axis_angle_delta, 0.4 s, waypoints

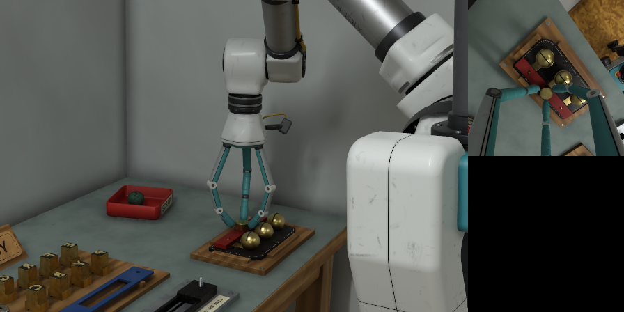R 539 -401 45, -1 0 -100, -46 89 0, 30, tips 0 -22 199, 18 10 200, -18 10 200. Base. Camera -209 690 534, 56 -79 -27, -81 -58 3

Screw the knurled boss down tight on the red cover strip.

position: 0.0 0.0 -0.1; rotation: 0.00 0.00 1.00 65.8; gripper: 3.0; thumb: 0.0 0.0 0.0; index: 0.0 0.0 0.0; middle: 0.0 0.0 0.0
base: 0.0 0.0 0.0
